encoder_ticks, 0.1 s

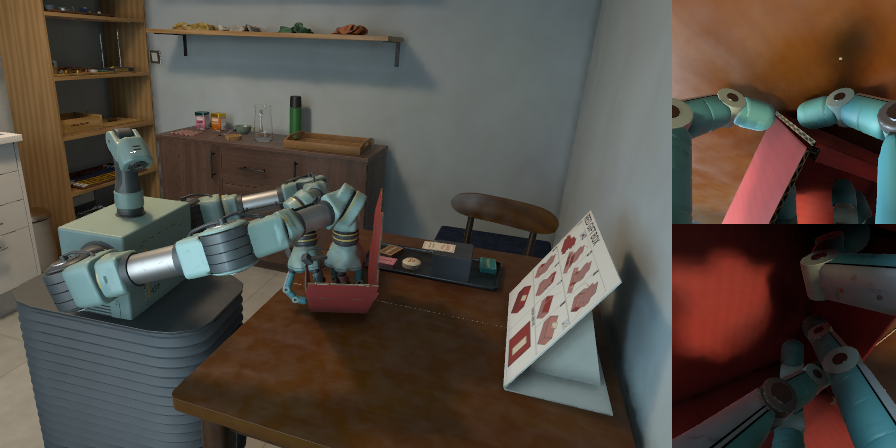R joints 110 1 -96 61 148 -111 5, 556 49 59, 0 8 -100, -2 100 8, 32, tips 0 34 130, 14 17 156, -9 13 154. L joints 103 30 -85 113 -117 104 129, 467 68 16, 16 -15 -97, 22 97 -12, 19, tips 0 19 133, 15 -7 131, -15 -9 131. Torso joints 64. Base. Camera 793 -962 620, -24 91 -34, 96 27 4
3304,2062,957,2742,3734,789,2100,32,0,34,130,14,17,156,-9,13,154,3215,2391,1082,3328,715,3236,3510,19,0,19,133,15,-7,131,-15,-9,131,64,0,0,2048

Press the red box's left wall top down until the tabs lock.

3308,2059,953,2740,3739,783,2103,30,0,34,129,13,13,155,-15,8,155,3215,2390,1082,3331,714,3236,3514,19,0,18,133,16,-8,132,-15,-9,132,64,0,0,2048
